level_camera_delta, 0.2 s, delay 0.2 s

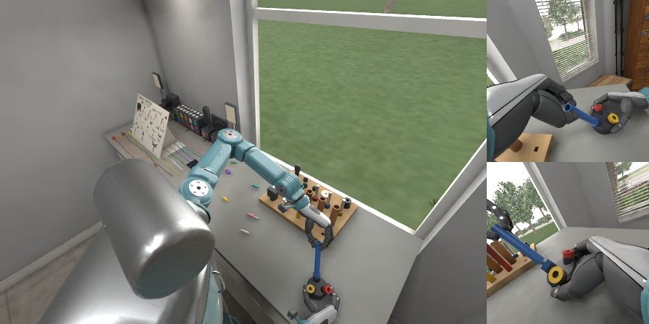R 201 845 305, 5 37 93, 100 0 -6, 60, tips 15 8 124, 24 84 126, 6 82 125. L 205 717 398, -2 87 -49, -94 16 31, 9, tips 16 -35 124, 24 -59 125, 6 -59 125. Base. Camera 863, -4 65 76, 100 6 0

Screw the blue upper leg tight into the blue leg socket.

R500500500500500500485t502522498i499488499m500490498 L502502501499538480491t500487495i498507498m500506497 B500500500
